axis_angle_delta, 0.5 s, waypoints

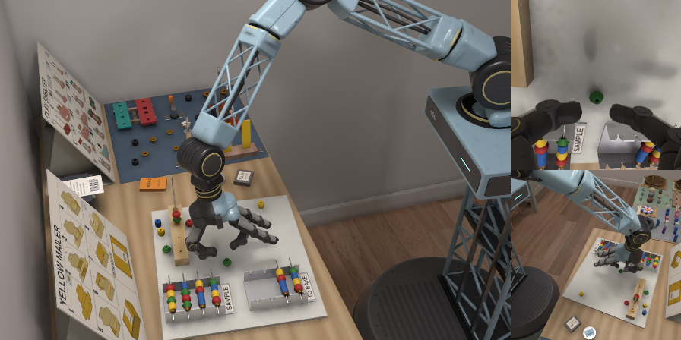R 742 120 54, -14 10 -98, -98 -16 13, 32, tips 0 -29 158, 30 124 157, 0 27 160, -30 122 160. Camera 841 1237 1228, -12 -76 -63, -99 16 0

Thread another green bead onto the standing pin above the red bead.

position: -0.7 0.7 -2.2; rotation: 0.71 0.30 0.63 1.4; gripper: 3.2; thumb: 0.0 0.0 0.0; index: 0.0 0.0 0.0; middle: 0.0 0.0 0.0; ring: 0.0 0.4 -0.4
